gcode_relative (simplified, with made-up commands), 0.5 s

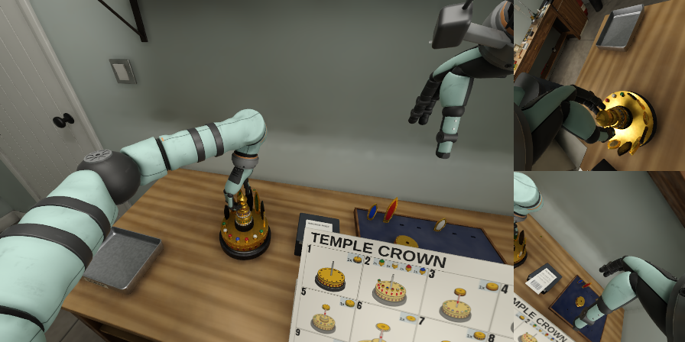R 450 -127 461, 0 0 -100, 100 0 0, 81, tips 13 -10 103, 18 89 104, 3 90 105. L 551 188 179, 31 -14 -94, 86 -38 34, 33, tips 12 -16 104, 21 -62 106, 5 -62 105. Base. Head 15 31. Camera 131 23 598, 78 22 -59, 26 -97 -2

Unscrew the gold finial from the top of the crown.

T2 G91 G1 X0.4 Y0.1 Z-0.2 A-0.1 B0.1 C-6.6 S31.9
T2 M100 (thumb) 0.5 -1.8 0.0
T2 M100 (index) -0.5 1.9 0.0
T2 M100 (middle) 0.0 1.9 0.0
